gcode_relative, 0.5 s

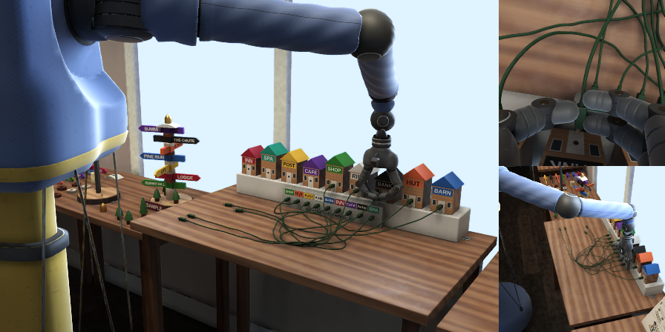R 702 -780 107, 1 0 -100, 26 96 0, 4, tips 0 -15 158, 15 10 159, -15 13 160. Base. Camera -1039 -843 649, 93 27 -25, 28 -96 0

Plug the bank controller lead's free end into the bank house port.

G91 G1 X16.9 Y-7.2 Z-0.2 A0.3 B0.8 C0.7 S0.0
